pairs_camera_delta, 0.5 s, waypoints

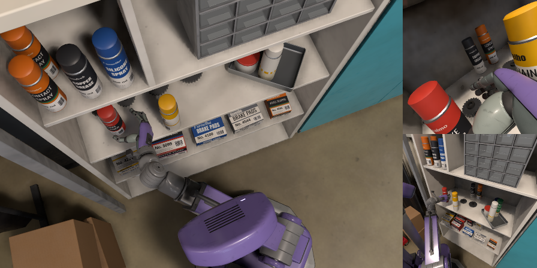R -260 -34 1438, -79 -30 54, 49 -84 24, 91, tips 15 -6 122, 21 100 120, 4 101 123, -13 101 119, -28 99 100. Camera 1513, -1 -28 -96

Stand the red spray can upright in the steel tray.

position x=-22 y=-9 z=+11 rotation rx=+0.0 ry=+0.0 rz=+0.1 grip=-8 thumb thumb_x=+0 thumb_y=+4 thumb_z=+0 index index_x=+0 index_y=-4 index_z=+1 middle middle_x=+0 middle_y=-4 middle_z=+0 ring ring_x=+0 ring_y=-5 ring_z=+0 little little_x=+0 little_y=-3 little_z=+2
